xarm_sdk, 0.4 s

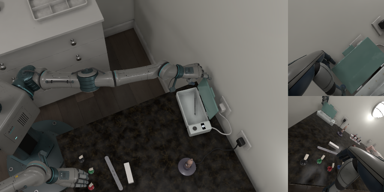R 458 -90 134, 0 0 -100, 88 47 0, 93, tips 15 -10 122, 21 103 119, 4 105 123, -13 105 119, -28 102 98. L 788 567 147, 43 24 -87, -75 -44 -50, 43, tips 15 -5 121, 15 -90 121, 7 -36 86, -8 -31 78, -18 -32 70. Camera 817 -178 1571, -16 36 -92, 90 43 1
right.set_servo_cartesian([457.7, -89.8, 134.5, 180.0, 0.0, 118.2])
right.set_gripper_position(850)
right.move_thumb(14.8, -9.8, 122.0)
right.move_index(21.3, 103.4, 119.1)
right.move_middle(3.9, 105.1, 122.9)
right.move_ring(-12.5, 105.4, 119.5)
right.move_little(-28.4, 101.5, 98.4)
left.set_servo_cartesian([788.0, 567.1, 147.5, -150.2, -0.4, -59.8])
left.set_gripper_position(394)
left.move_thumb(14.9, -5.1, 120.6)
left.move_index(14.9, -90.2, 121.0)
left.move_middle(6.6, -36.3, 86.4)
left.move_ring(-8.4, -31.1, 78.3)
left.move_little(-18.4, -32.4, 70.3)

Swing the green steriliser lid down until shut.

right.set_servo_cartesian([457.8, -89.8, 134.3, 180.0, 0.0, 118.2])
right.move_thumb(14.8, -9.7, 122.0)
left.set_servo_cartesian([782.8, 562.7, 132.7, -150.5, -0.7, -59.7])
left.move_thumb(14.9, -4.9, 120.6)
left.move_index(14.6, -90.3, 120.6)
left.move_middle(6.6, -36.1, 85.7)
left.move_ring(-8.4, -30.9, 77.3)
left.move_little(-18.1, -32.5, 70.6)
